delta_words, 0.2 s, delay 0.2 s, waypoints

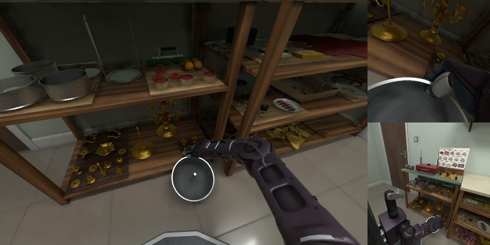R 15 660 467, -24 96 -15, -17 11 98, 2, tips 12 33 102, 16 46 104, 5 50 104, -10 50 102, -23 47 91. Base. Head -2 40. Camera 787, 0 64 77, 100 0 0

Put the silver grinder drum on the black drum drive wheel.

R right 2 up 17 near 13 tipaway 3 tipleft 2 close 2t505525486i500482491m500489495r500495498l500500500 B500500500
